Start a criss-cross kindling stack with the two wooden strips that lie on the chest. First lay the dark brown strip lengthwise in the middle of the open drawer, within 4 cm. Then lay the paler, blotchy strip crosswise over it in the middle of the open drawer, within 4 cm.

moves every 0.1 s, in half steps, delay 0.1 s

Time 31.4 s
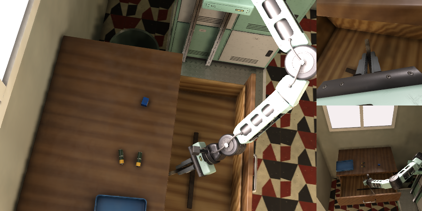C567 R542828320430569482474500597011e625733379

R491550531500538500500
R491552531500538500500
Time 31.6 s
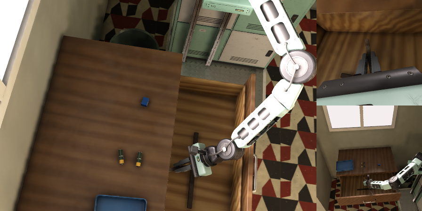C567 R542834323429569491487500599011e622738379

R493552528500536500500
R496552525500530500500
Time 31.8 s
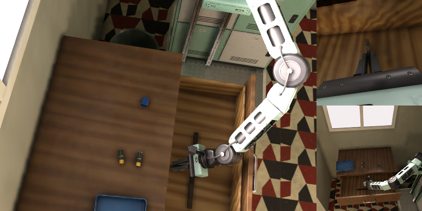C567 R541839326428569501501500600011e618744379

R498546517500518500500
R500538509498508499500
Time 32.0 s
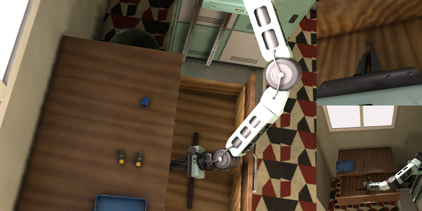C567 R540845328428569508511499599011e615749379

R501524503
R500514500
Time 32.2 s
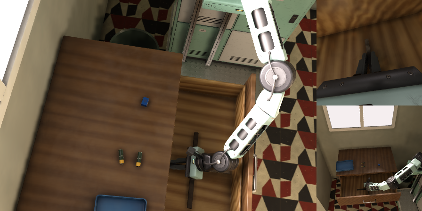C567 R540848329428569509512500599011e613751379

hold
R502500501500500500500
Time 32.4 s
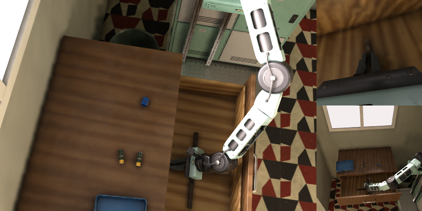C567 R540849329429570509512500599011e613752379

hold
hold
R499498502
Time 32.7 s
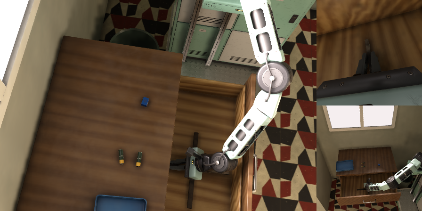C567 R540850329429570509512500599011e613752379

R499498502500500500531
hold
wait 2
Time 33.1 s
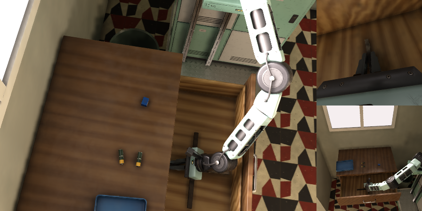C567 R540850329429570509513500599034e613752379

hold
hold
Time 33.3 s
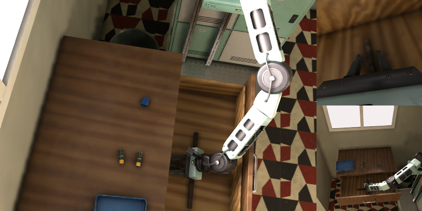C567 R540850329429570509513500599042e613752379

R502494501
R502486501
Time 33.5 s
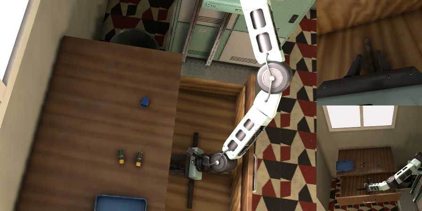C567 R540850329429570509512500599042e613752379

R502470501
R504448502
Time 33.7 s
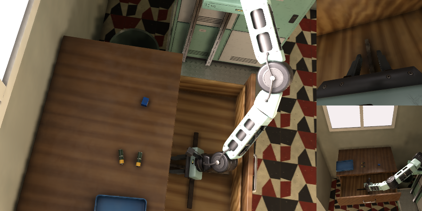C567 R540848329429570509512500599042e614750379

R512426499e538444497
R526410498
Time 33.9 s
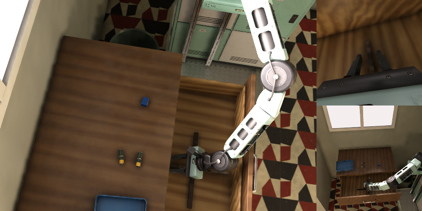C567 R541842329429570509512500599042e618744378

R540404496
R556402492
